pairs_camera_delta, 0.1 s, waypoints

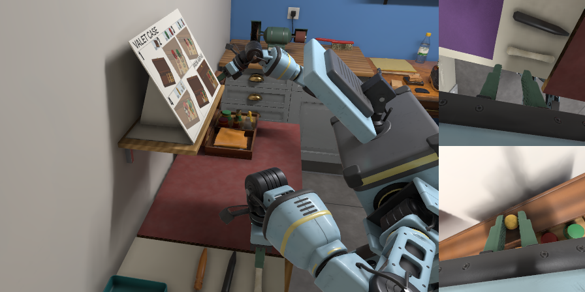R -16 -276 1519, -75 49 45, 32 -32 89, 21. L 97 264 849, -1 86 51, 15 -50 85, 34. Base. Camera 818, 2 -85 -52

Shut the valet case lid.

R: position x=+52 y=+15 z=-2 rotation rx=-0.1 ry=+1.3 rz=-1.7 grip=-7 | L: position x=+0 y=+0 z=+0 rotation rx=+0.0 ry=+0.2 rz=+0.3 | base forward=+0 left=+0 turn_left=+0.0
